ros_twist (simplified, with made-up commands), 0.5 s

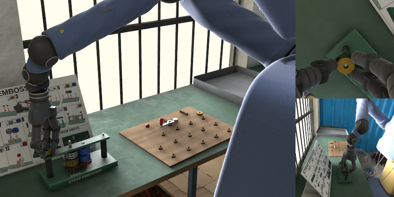R 712 329 955, -1 0 -100, 62 -78 -1, 21, tips 0 -23 176, 15 20 178, -15 20 178. Camera -291 751 1581, 70 -60 -40, -65 -76 0

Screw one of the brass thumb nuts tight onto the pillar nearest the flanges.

twist: {linear: {x: 0.003, y: -0.002, z: 0.000}, angular: {x: -0.02, y: 0.00, z: -1.83}}
gripper: {position: 0.004}
thumb: {thumb_x: 0.000, thumb_y: 0.007, thumb_z: -0.003}
index: {index_x: 0.000, index_y: -0.004, index_z: -0.001}
middle: {middle_x: 0.000, middle_y: -0.007, middle_z: -0.002}
